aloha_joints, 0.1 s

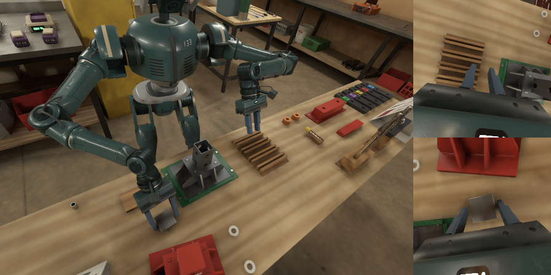R joints 69 41 -80 91 -126 61 41, 600 -173 17, 52 13 -85, 25 -97 0, 66. L joints 84 55 -76 128 -116 95 78, 450 212 157, 48 8 -88, 16 -99 0, 28. Torso joints 328. Base. Camera 851 -211 651, -60 34 -72, 40 91 10
[1.464, 0.959, -1.318, 2.229, -2.017, 1.649, 1.366, 0.25, 1.206, 0.707, -1.398, 1.583, -2.204, 1.058, 0.718, 0.60, 0.328, 0.000, 0.000, 0.000]

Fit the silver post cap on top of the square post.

[1.464, 0.959, -1.318, 2.228, -2.017, 1.649, 1.366, 0.25, 1.205, 0.707, -1.398, 1.583, -2.204, 1.058, 0.718, 0.23, 0.328, 0.000, 0.000, 0.000]
